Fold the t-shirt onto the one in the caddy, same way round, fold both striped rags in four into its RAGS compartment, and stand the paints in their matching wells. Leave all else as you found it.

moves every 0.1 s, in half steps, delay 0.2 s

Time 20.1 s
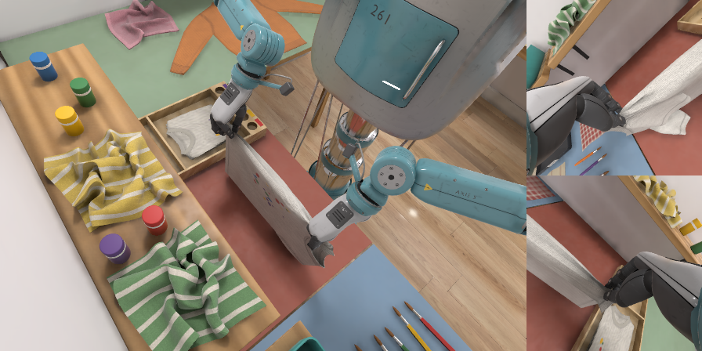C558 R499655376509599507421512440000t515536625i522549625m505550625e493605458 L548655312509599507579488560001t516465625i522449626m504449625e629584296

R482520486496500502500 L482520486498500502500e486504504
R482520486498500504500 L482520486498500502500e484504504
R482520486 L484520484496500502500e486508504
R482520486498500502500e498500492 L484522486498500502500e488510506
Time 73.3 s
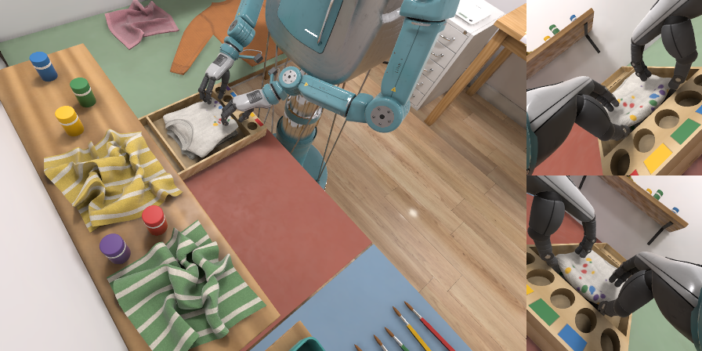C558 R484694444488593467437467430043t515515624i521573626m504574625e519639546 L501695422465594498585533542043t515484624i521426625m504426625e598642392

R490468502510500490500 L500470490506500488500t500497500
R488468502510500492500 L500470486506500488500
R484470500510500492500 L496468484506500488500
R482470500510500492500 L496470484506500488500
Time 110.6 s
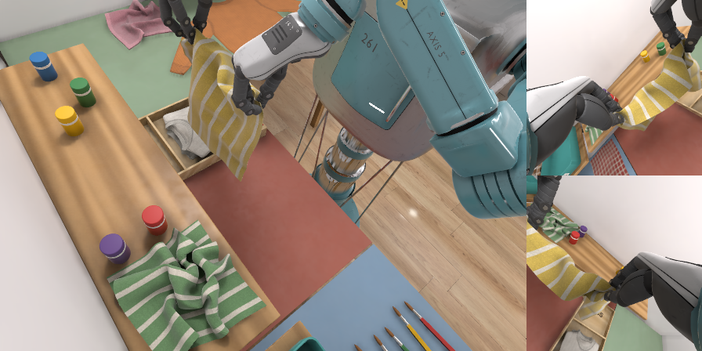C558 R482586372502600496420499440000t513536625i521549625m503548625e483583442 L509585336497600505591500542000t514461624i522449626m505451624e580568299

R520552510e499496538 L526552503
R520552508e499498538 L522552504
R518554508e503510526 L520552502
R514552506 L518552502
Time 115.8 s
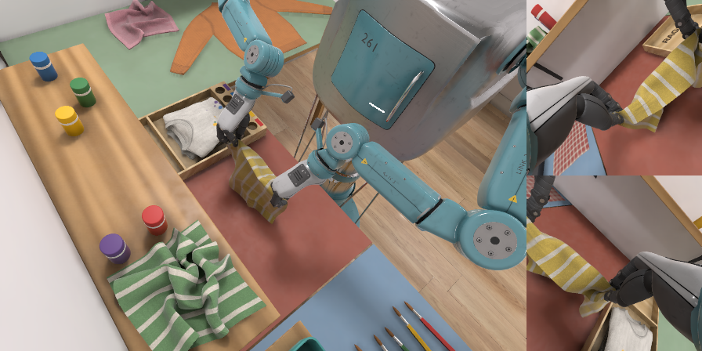C558 R502667379508600500425506434000t513536625i521549625m503548625e495612466 L532667339503600507587494549000t514460624i522450625m505450624e606613298

R482522486504500496500 L482522486504500496500
R480520484504500496500 L480522484502500496500
R478520482 L478520482502500496500
R476522482502500496500 L478520482502500496500
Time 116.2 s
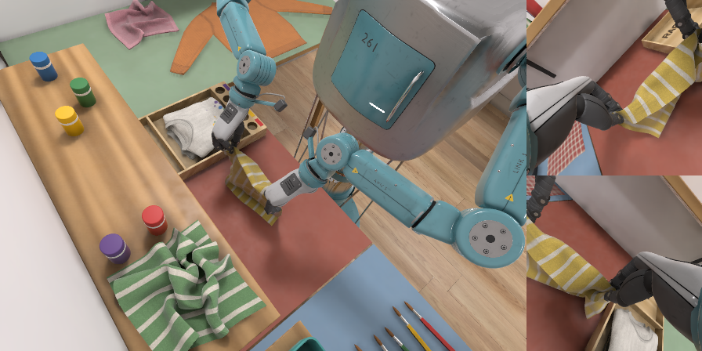C558 R499672377510599502425509434000t513536625i521549625m503548625e496613463 L529672337505599509587491549000t514460624i522450625m505450624e605614299

R478522484502500496500 L478520482502500496500
R480522484502500498500 L480522484502500496500
R480520484502500498500 L480522486
R482520486502500498500 L482522486
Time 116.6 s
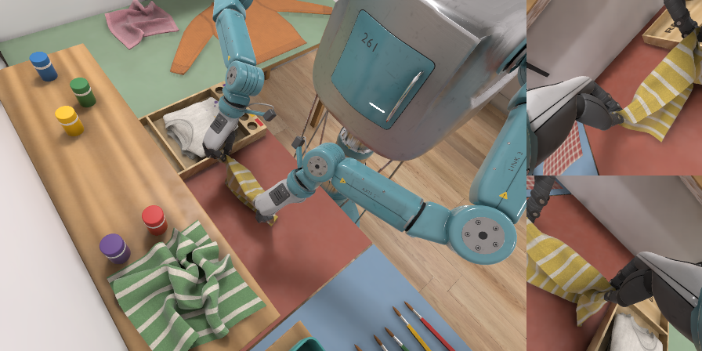C558 R495677373513599504425513435000t513536625i521549625m503548625e496614459 L524677334508599510586488549000t514460624i522450625m505450624e602614300

R482522486 L482522484500500498500
R482522486 L482522486
R482522486500500500500 L482522486502500500500
R480522486502500500500 L482522486502500500500
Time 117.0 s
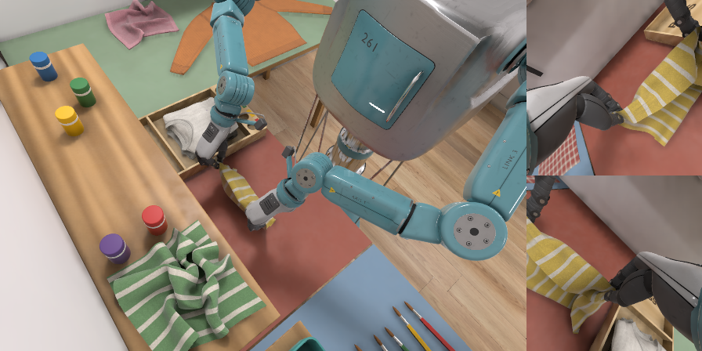C558 R490682370515599506426515435000t513536625i521549625m503548625e496615455 L520682331510599511586486548000t514460624i522450625m505450624e600615302

R482522484 L482522486
R482522486500500498500 L482522486e482498508
R482522486500500498500 L482522486500500498500
R480520486e500498476 L480520484
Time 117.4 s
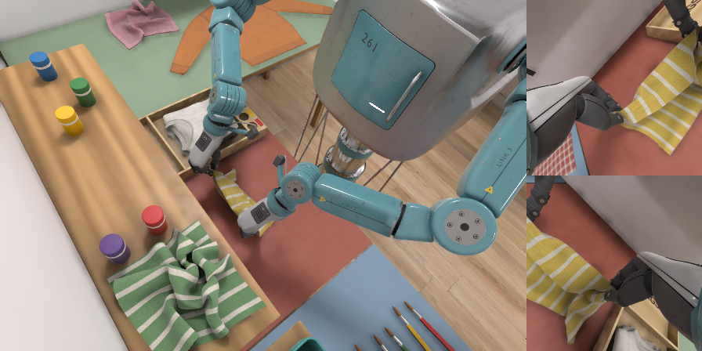C558 R486686367515599507426516435000t513536625i521549625m503548625e497616451 L516686328511599512586485548000t514460624i522450625m505450624e597616304

R482520486 L482522484
R482522486500500500500 L482520486
R482522486 L482520486
R482518486502500500500 L482520488502500500500
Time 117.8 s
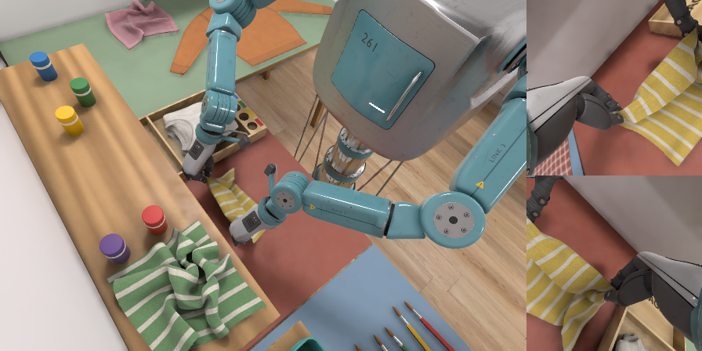C558 R482691364516599507426516435000t513536625i521549625m503548625e497617447 L512691325512599512586484548000t514460624i522450625m505450624e593616307

R486516488 L486518488
R488514490 L490514490
R492510494 L492510494
R496504496500500498500
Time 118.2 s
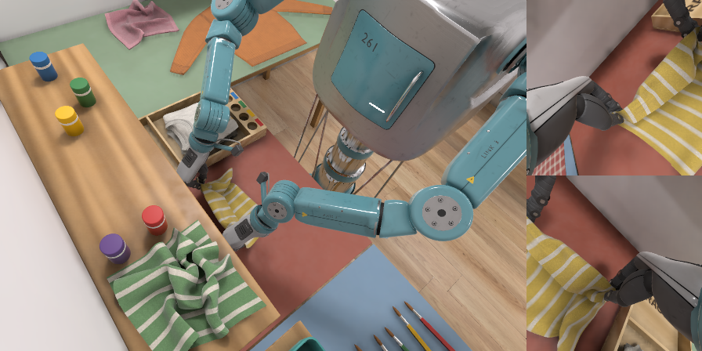C558 R479695361516598508426517435000t513536625i521549625m503548625e499617442 L509695322512598513586483548000t514460624i522450625m505450624e590616310

L498500498
R500500500 L500500498
L500500498500500498500
L500500500
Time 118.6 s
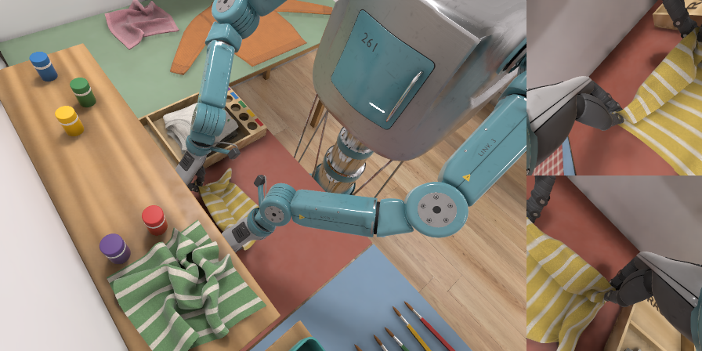C558 R478697360517598508426518435000t513536625i521549625m503548625e499618440 L508697321512598513586483548000t514460624i522450625m505450624e589617311

hold
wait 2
R502500502 L502500502
R506502504498500502500 L506502506498500502500
R510502508496500504500 L510502508498500504500
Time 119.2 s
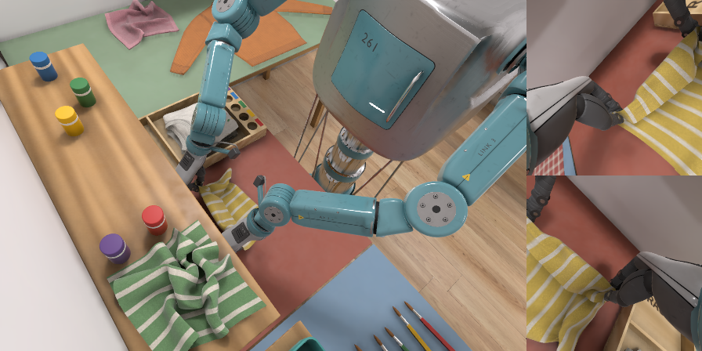C558 R478697361517598508426518435000t513536625i521549625m503548625e499618440 L508697321513598513586482548000t514460624i522450625m505450624e589616311

R512502510496500504500 L512504512498500504500
R512504512496500504500 L512504514498500504500
R514506514496500504500 L514506512496500506500
R514506514496500504500 L516506512496500506500
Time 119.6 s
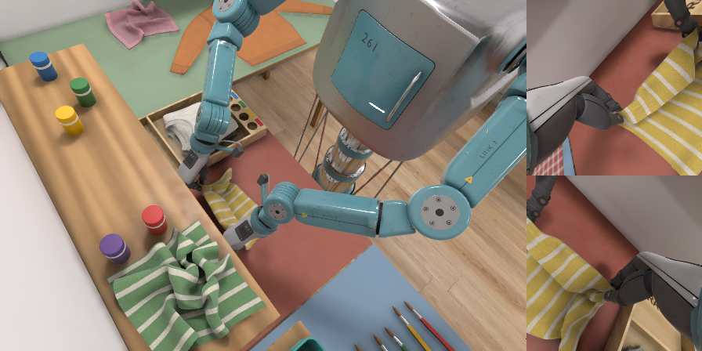C558 R479697362515599506426515435000t513536625i521549625m503548625e499619443 L509697323511599512586485548000t514460624i522450625m505450624e591618311

R514506514496500504500 L516506514498500504500
R516506512496500504500 L514506514498500504500
R514506512 L514508512498500504500
R514508514498500502500 L516508512498500504500
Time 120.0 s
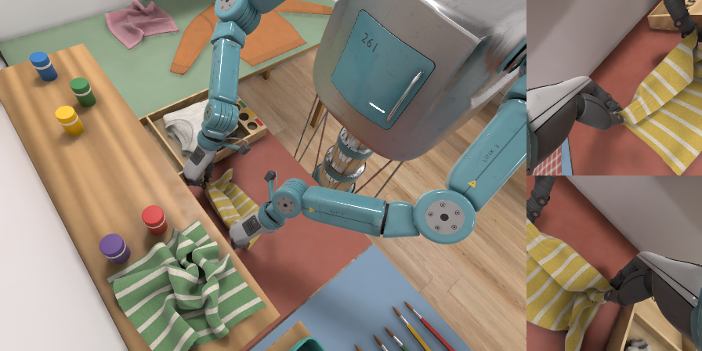C558 R482698365512599503425511434000t513536625i521549625m503548625e500621447 L512698325507599510587489548000t514460624i522450625m505450624e595620310

R516508512498500504500 L514506512498500504500
R516510512498500504500 L516508512
R514508510496500502500 L516510512498500502500e510506498
R514510512496500502500e502504512 L514510510498500504500e510506500
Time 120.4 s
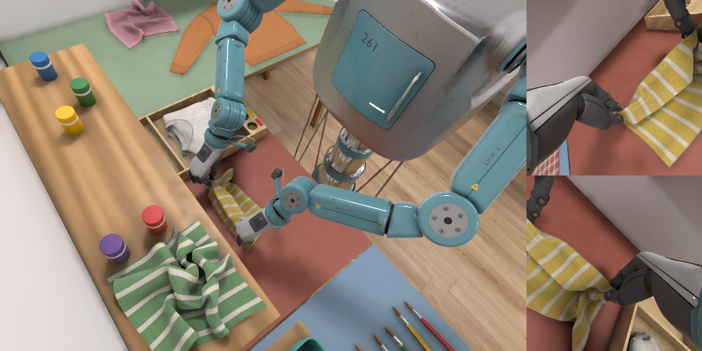C558 R486700367509600501425508434000t513536625i521549625m503548625e502622451 L515700328504600508587493549000t514460624i522450625m505450624e598622310

R514510512498500504500 L514510512498500504500e512508502
R514510510498500504500 L514512512498500504500
R514512510496500504500 L514512510498500504500
R512512510 L512510508498500504500
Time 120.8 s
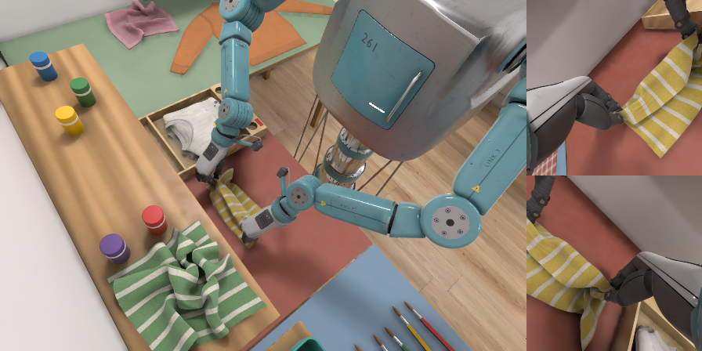C558 R488702369507600499425504434000t513536625i521549625m503548625e503624454 L518702330501600507587496549000t514460624i522450625m505450624e601624310

R510510508498500502500 L510510508498500504500
R508508506498500502500 L508510506
R506506504 L506508504498500502500
hold
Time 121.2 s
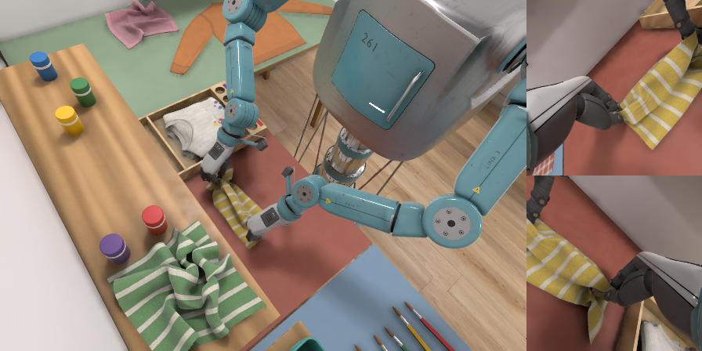C558 R491704371504600497425501434000t513536625i521549625m503548625e505626456 L521704332498600505587499549000t514460624i522450625m505450624e603626311

hold
hold
hold
R500500500502500498500 L500498500502500498500
R500500500504500496500 L500498500504500494500
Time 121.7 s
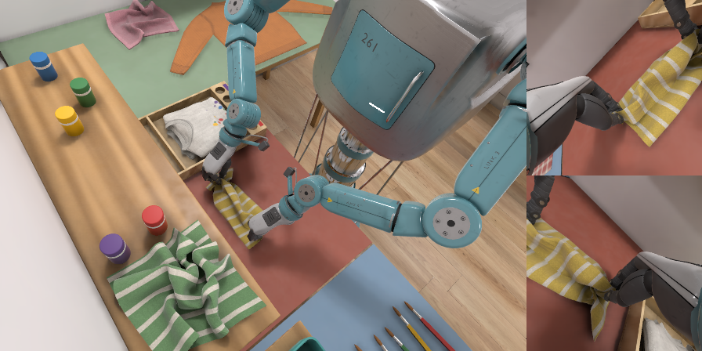C558 R492705372504600496425500434000t513536625i521549625m503548625e506626457 L522705332497600504587500549000t514460624i522450625m505450624e604627311

R498498500506500494500 L500498500504498490500
R498498500508500492500 L498498500506500488500
R498496500510500490500 L498498500508500486500
R500496500512500488500 L498496500508500486500
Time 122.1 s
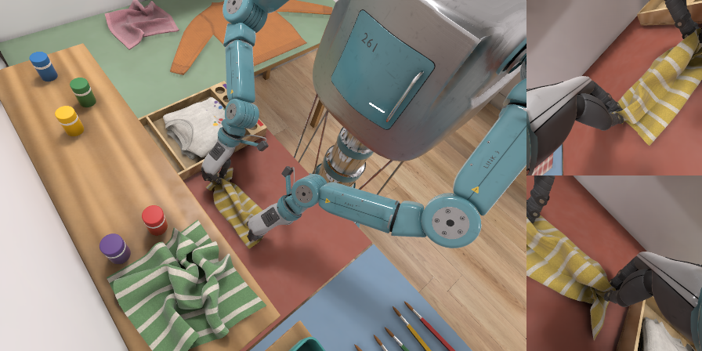C558 R492705372507600499425505434000t513536625i521549625m503548625e505625456 L522705333502600507587495549000t514460624i522450625m505450624e603626311

R498496500512500486500 L498496502508500486500
R498498500512500486500 L498496500510500484500
R498496500512500488500 L498496500510500484500
R500496500512500488500 L498496500508500486500
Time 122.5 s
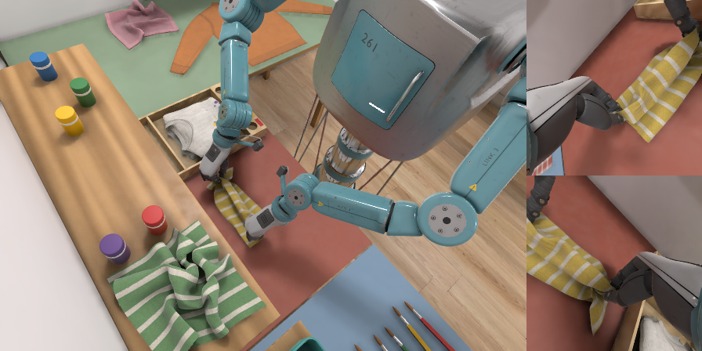C558 R492704372517598508426517435000t513536625i521549625m503548625e503623453 L522704333513598513586483548000t514460624i522450625m505450624e599624311

R500496500510500488500 L498496500508500486500e478486500
R498498500510500490500 L498496500508500488500
R498498500508500492500 L498496500506500490500
R500498500506500494500 L500498502504500492500
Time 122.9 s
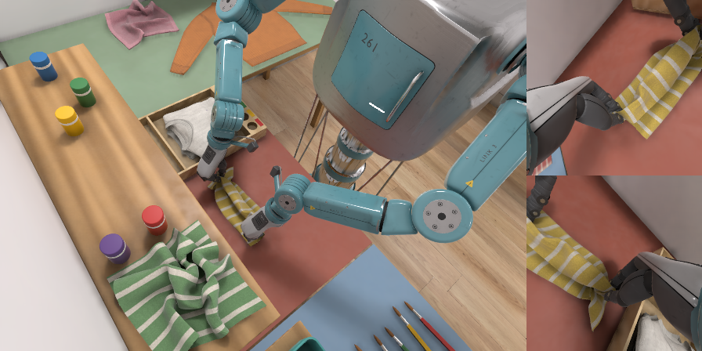C558 R492703373525596515428529437000t513536625i521549625m503548625e501621449 L522703333523595519583470547000t514460624i522450625m505450624e595621311

hold
hold
hold
hold
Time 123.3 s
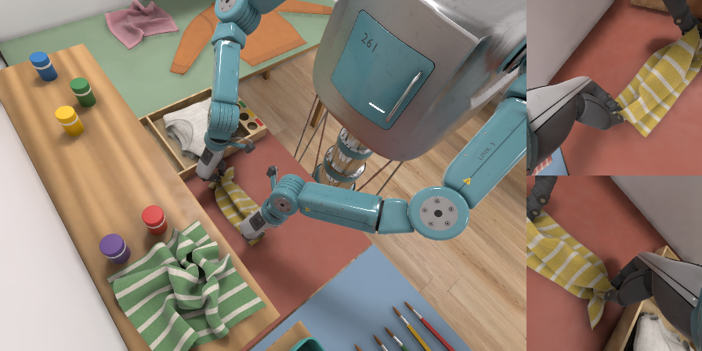C558 R492703373529594519429534438000t513536625i521549625m503548625e500620447 L522703333528594521582466546000t514460624i522450625m505450625e593620312

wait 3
R502500502t505526489i499485493m502494496 L502500500t504477490i498514493m500504497
R502498502t503507497i500503500m500509500 L504498502500500502500t502496497i499495500m499491500
R504498504t502485500i501522501m500520501 L504498504t501518501i500480501m499479502
R504496504498500500500t502478500i501526500m500523501 L504498504t501525501i500476500m500476501
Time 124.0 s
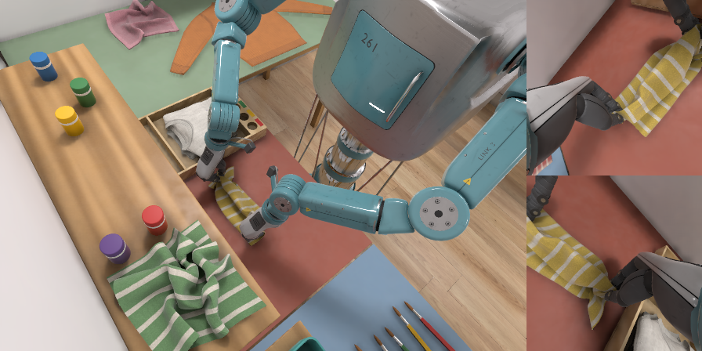C558 R492703373529594519429534438000t513537625i520550625m503549625e500621447 L522703333527594521582466546000t514460624i522449625m505449624e593620311

R504496504t502477501i501524499m502516500 L504498502t501525501i499479499m500481500
R504498504498500502500t501489500i500512499m502512499 L506496502498500502500t500512500i499489499
R504498502t500497500i500503500 L506496504t500503500m500497500
R506498502m500504500 L504498504
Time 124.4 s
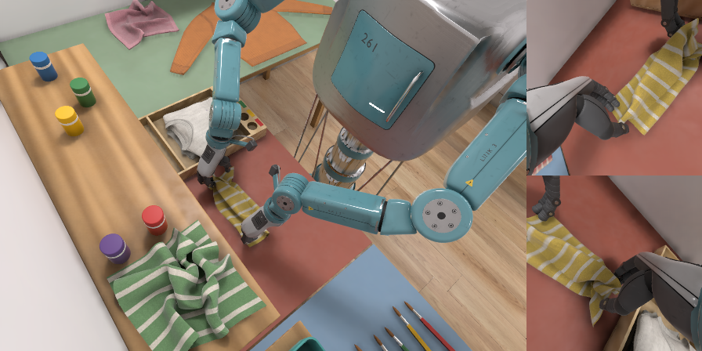C558 R493702374528594518429533438038t515520625i521574626m503571626e500620448 L523702334527594521582467546038t515480625i522427626m504426625e594620311

R504498504 L504498504
R504498504 L504498502500500502500
R504496504498500500500 L504498502
R506496504 L504498504
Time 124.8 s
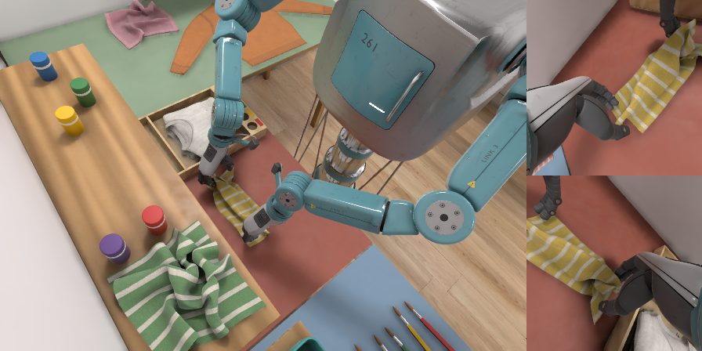C558 R494702374528595517429532438046t515516625i521577626m504577625e500621449 L524701335526595520583468546045t515483625i521423625m504423625e595620310

R504498504e494494504 L504498504
R502498502500498502500 L504498504498500502500
hold
L502498500500500500500
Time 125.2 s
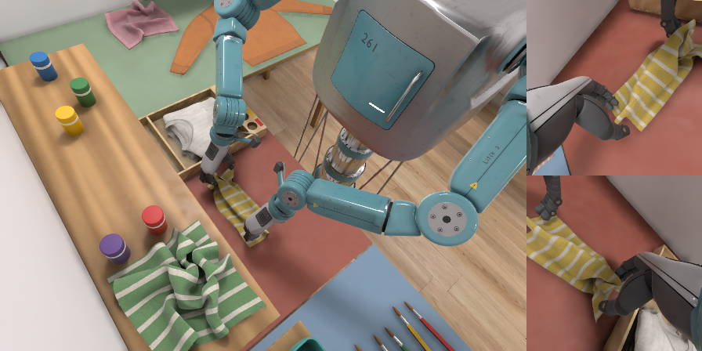C558 R495701375527595516429531437046t515516625i521577626m504577625e500620451 L525701335525595520583469546045t515483625i521423625m504423625e596621309

hold
R500500500
R502498500
R504492502498498502500 L502494502498500502500
R504484506494496504500 L504486502496500506500
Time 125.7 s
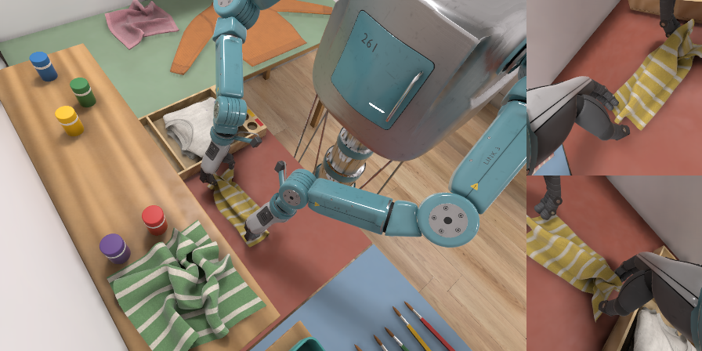C558 R495701375527595517429531437046t515516625i521577626m504577625e499620451 L525701336524595520583469547045t515483625i521423625m504423625e597621309

R508476508492492506500 L508476502494500510500
R510470510490488510500 L510470504494500512500
R510464510488486512500 L514466502492500514500
R510464510486486512500 L516464500492500516500e528492477
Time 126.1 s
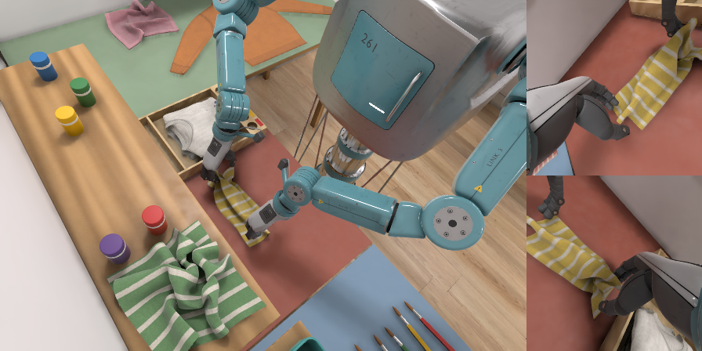C558 R496698376523596514430527434046t515516625i521577626m504577625e499619454 L526698336520596517584474547045t515483625i521423625m504423625e599620307

R508466506486484512500 L516466498490500516500
R506470504486484510500 L518468496490500514500
R502474504490480508500 L518472494494500510500
R500478502494474506500 L518474492496500506500
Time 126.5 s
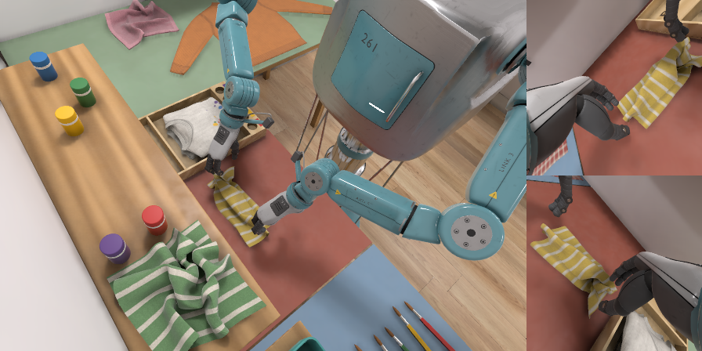C558 R498690377513599507436513424046t515516625i521577626m504577625e498617462 L529690335509599511586487549045t515483625i521423625m504423625e605619303

R500480500496472506500 L520476490498500504500
R500480500496472506500 L524476486498500504500
R500482498496472504500 L528478481498500504500
R498484498496472504500 L528480479498500504500
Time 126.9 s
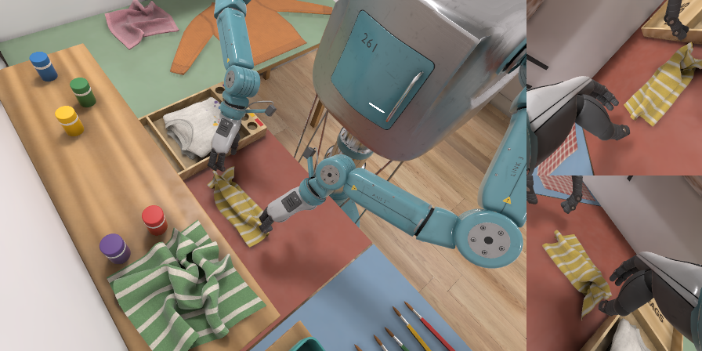C558 R498685378507600503450506414046t515516625i521577626m504577625e496613467 L532684334503600508587494549045t515483625i521423625m504423625e611618299

R498488498498474504500 L526482479496500504500
R498490498498478504500 L524484480496500504500
R498494498498484504500 L520490484498500504500
R498496498498488502500 L514494488e516486488
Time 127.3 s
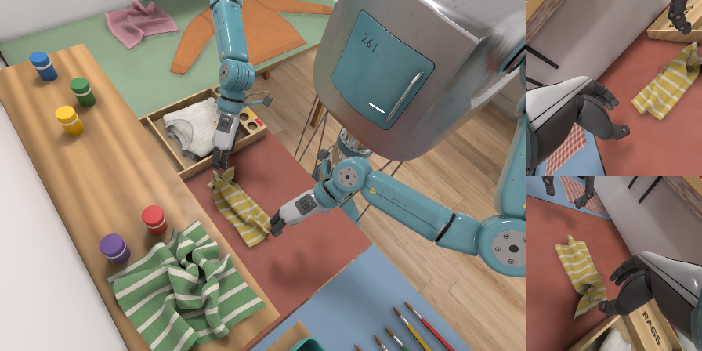C558 R497682377503600501468502405046t515516625i521577626m504577625e494609468 L538680329499600505587498549045t515483625i521423625m504423625e618615296

L508496494
R498500500500498500500
hold
hold
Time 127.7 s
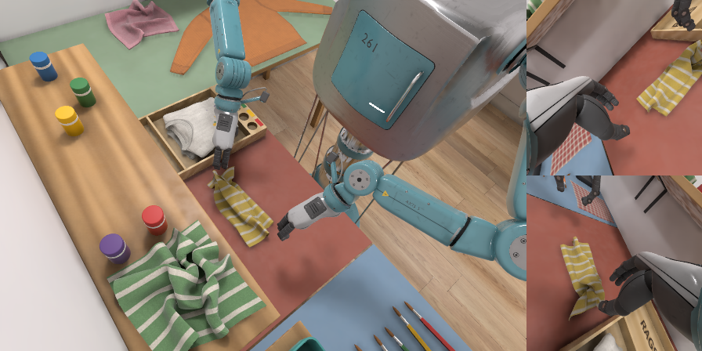C558 R497681377501600500477500403046t515516625i521577626m504577625e493607468 L541678327497600505587500549045t515483625i521423625m504423625e622613293

R498502500500504500500t500502500i500499500m500498500 L496504502t500498500i500502500m500501500
R496504500500508500500 L492508504
R496506500500512500500 L488512506498498500500m500501500
R494508502500516500500e506510500 L484514508498496500500
R494512502500520500500e508512498 L482518510498494498500
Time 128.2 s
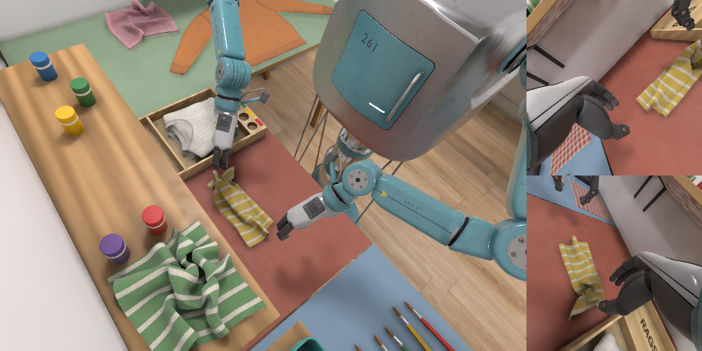C558 R496681377501600500475500403044t515518625i521576626m504576625e493607468 L540679327498600505587500549043t515482625i521424625m504424625e621614294

R492512500500522502500 L480520510498494498500
R492514502500524502500 L480522510
R492516502500524500500 L482522510498496500500
R494516500500522500500 L484522510498494500500
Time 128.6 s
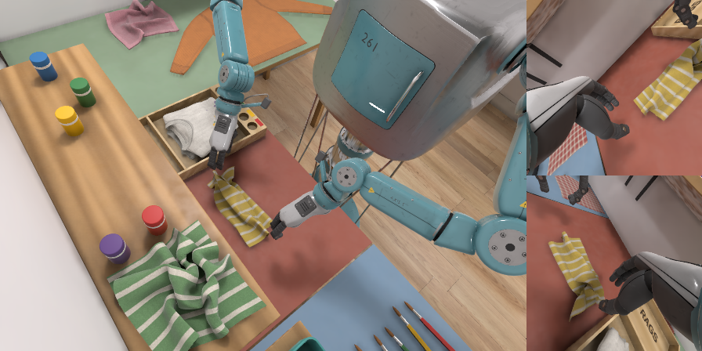C558 R495683377500600500462500408043t515518625i521576626m504575625e495610468 L537683329498600503585500552042t515481625i521425625m504424625e616617297

R494516500500522500500 L484524510498494500500
R492518500500522500500 L484524508498494498500
R494518500500524500500 L486524508
R494518500500524502500 L488522506500496500500
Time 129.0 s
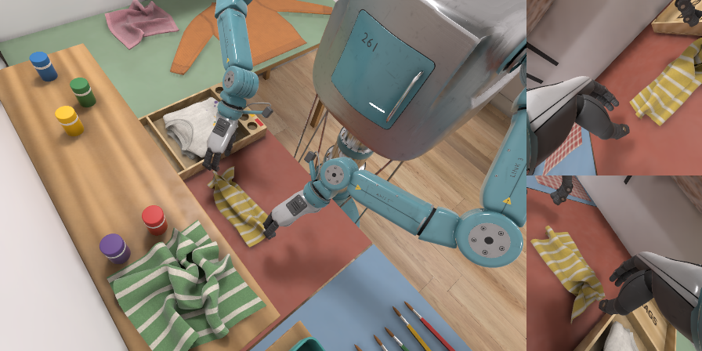C558 R493687377500600500446500416043t515518625i521576626m504575625e498615467 L533688331499600502583500555042t515481625i521425625m504424625e612620302

R496520500500522502500 L488524506498494500500
R496520500500522500500 L490524506498494500500
R496520500500520500500 L490524506498496498500
R496520500500514500500 L492526504
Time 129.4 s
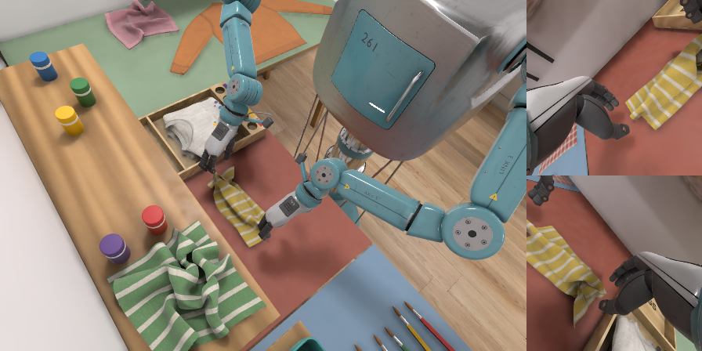C558 R492691378500600500433500426043t515518625i521576626m504575625e501619465 L530693332500600501581500558042t515481625i521425625m504424625e609623306

R498520498500508500500 L492528504e488506512
R498524498500506500500 L494528504e490506510
R498526498500506502500 L492526502e492508512
R498526498500506502500 L494528502e494508514
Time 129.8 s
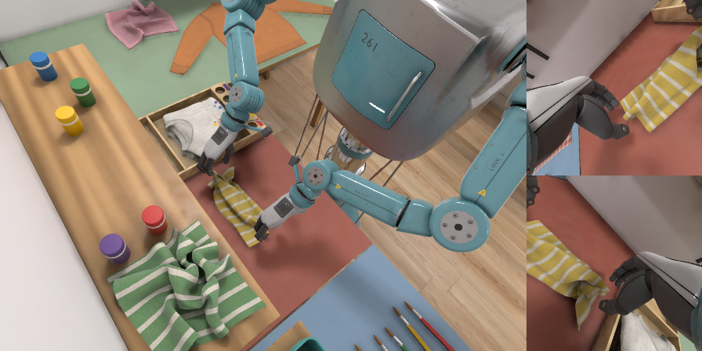C558 R491695377500600500425500434043t515518625i521576626m504575625e504623463 L529699334501600500580500560042t515481625i521425625m504424625e606626309

R498524498500504500500 L494528502e494508514
R498524500500504500500 L496526502e494508514
R498524500500504500500 L498524502e496508512
R498518500500504500500 L498518502
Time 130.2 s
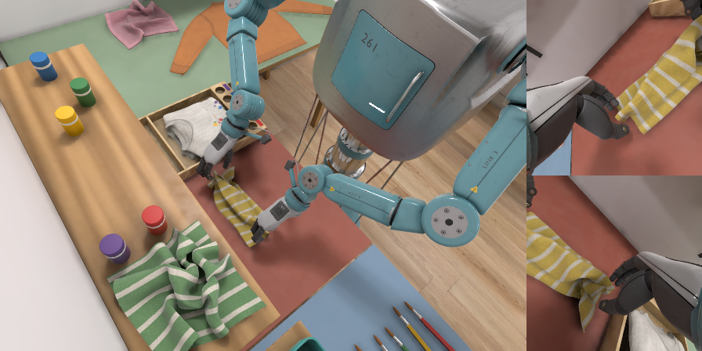C558 R491700377500600500422500437043t515518625i521576626m504575625e506626461 L527704334501600500580500560042t515481625i521425625m504424625e604627312

R498512498 L500514500
R500506498
hold
hold
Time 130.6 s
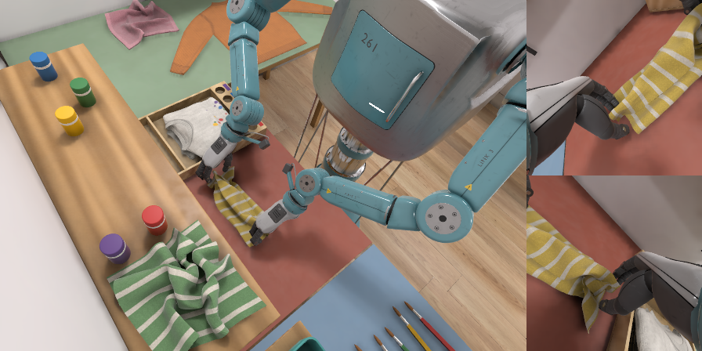C558 R490705377500600500421500439043t515518625i521576626m504575625e507627459 L527709334501600500580500560042t515481625i521425625m504424625e603629315

Rt500503500i500496500m500497500 Lt500497500i500502500m500503500
Rt500505500i500494500m500495500 Lt500495500i500504500m500505500
R500502500t500505500i500494500m500495500 Lt500494500i500504500m500505500
Rt500505500i500494500m500495500 Lt500495500i500504500m500505500
Rt500505500i500494500m500495500 Lt500495500i500504500m500505500
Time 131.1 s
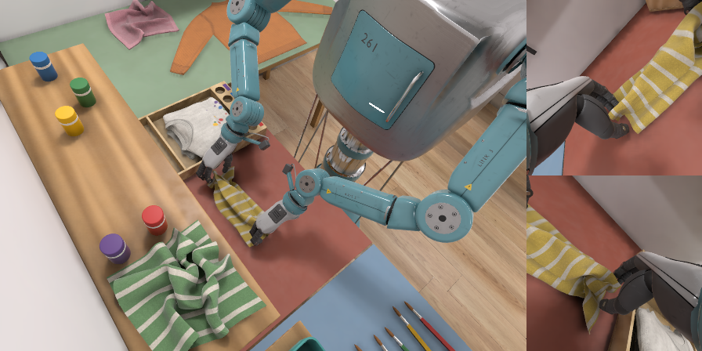C558 R491705377500600500421500439038t515520625i521573626m504573625e507627459 L527709334500600500580500560038t515479625i521427625m504427625e603629315

Rt500505500i500494500m500495500 L498500500500498502500t500495500i500504500m500505500
Rt500505500i500494500m500495500 Lt500495500i500504500m500505500
R500502500t500505500i500494500m500495500 Lt500495500i500504500m500505500
Rt500505500i500493500m500495500e496496496 Lt500495500i500504500m500505500
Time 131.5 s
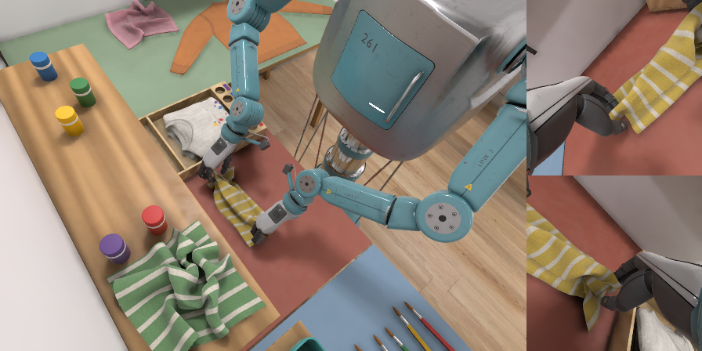C558 R491705377500600500421500439025t515526625i521565626m504567625e508628459 L527709334500600500580500560026t515473625i521432625m504433625e603629315

R502502498t500506500i500493500m500495500 Lt500495500i500504500m500505500
Rt500506500i500493500m500495500 Lt500494500i500504500m500505500
Rt500506500i500493500m500495500 Lt500495500i500504500m500505500
Rt500506500i500493499m500495500 Lt500494500i500505500m500505500
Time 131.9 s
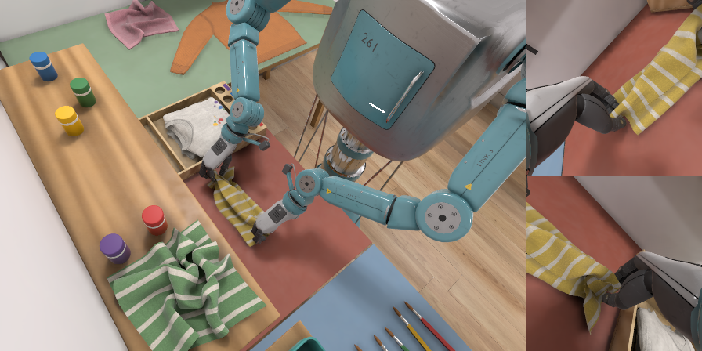C558 R491705377500600500421500439012t516532625i521557626m504561625e507627459 L526709334500600500580500561015t515467625i521437625m504439625e603629315

Rt500506500i500493498m500495500 Lt500494500i500505500m500505500
R500502500t499506500m500495500 Lt500494500i500505500m500506500
R500502500500502498500t500508499m500495500 Lt500493500i500505500m500506500
Rt500504499i500498500m500494500 Li500506500m500506499
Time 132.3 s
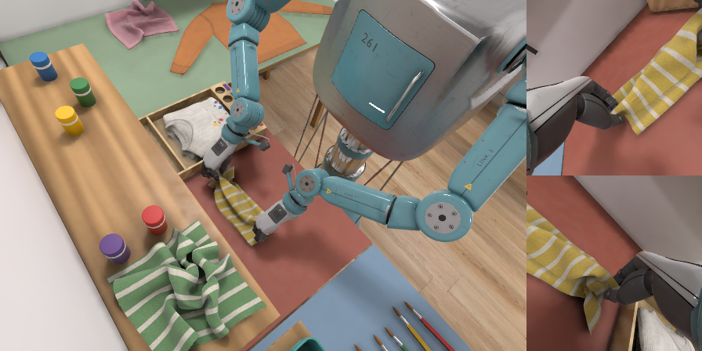C558 R491705377500600500421500439000t516538625i521551626m504555626e507627459 L527709334500600500580500561002t516461625i521442625m504445626e603629315

R500500500500500500500t501505498m500498499 Li500507500m500506499
Rt502516494i498490496m500496497 Lt500497498i500508498
Rt503527489i498484493m500493495 Lt500493498i500506498m500503498
Rt505535484i497480490m501490494 Lt501480494i499511496m500506497
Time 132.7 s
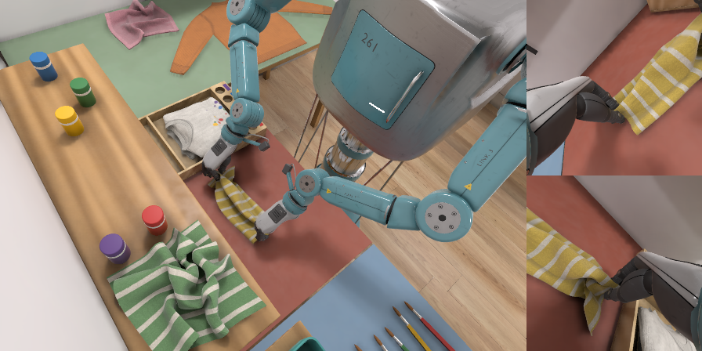C558 R491706377500600500420500440000t514538626i522551626m504550626e507627458 L526709334500600500580500561000t515460626i521445627m504449627e603629315

Rt506534485m501491495 Lt502467488i498515493m501509495
Lt504461483i498520490m501511494
hold
hold
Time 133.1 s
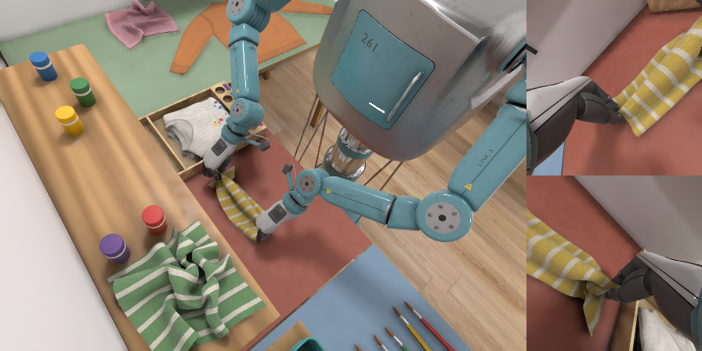C558 R491706377500600500420500440000t513540625i521549625m505551625e507627458 L526709334500600500580500561000t515461626i520448626m504451626e603629315

hold
L500500502
R500498498
R500494498 L498494498
R498490496 L496488494
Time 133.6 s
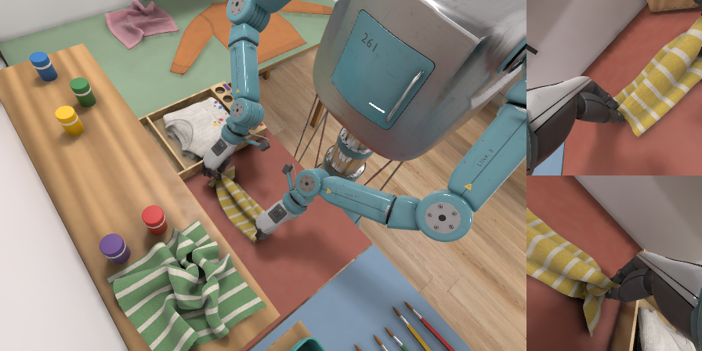C558 R491706377500600500420500440000t513541625i522549625m504550625e507627458 L527709334500600500580500561000t516460626i521447626m507450626e603629315

R494486496 L494482492
R494480494 L494478492502500500500
R494476492 L494474490
R494474490 L494472486
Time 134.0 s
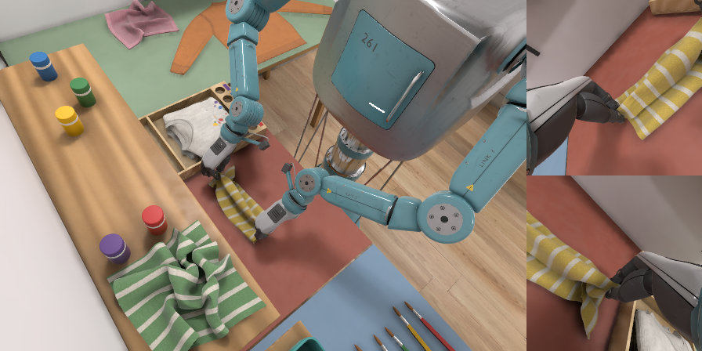C558 R490703376500600500420500440000t513541625i522549625m504550625e507627458 L526706333499600500580500561000t516460626i521447626m507450626e603628314

R494472490 L492470488
R494472492 L492470488
R494474492 L494470488
R494472490 L494470488e494482482
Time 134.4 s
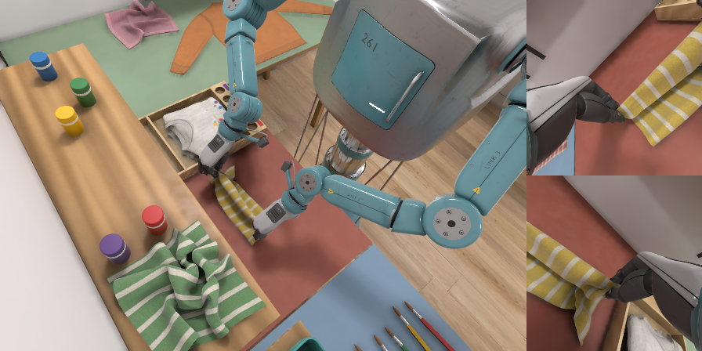C558 R489697374500600500420500440000t513541625i522549625m504550625e505625458 L524700331499600501580500561000t516460626i521447626m507450626e604626311

R494472490 L492470486
R494474492 L494472488
R494474492 L494472488
R494472492e486486496 L494470488
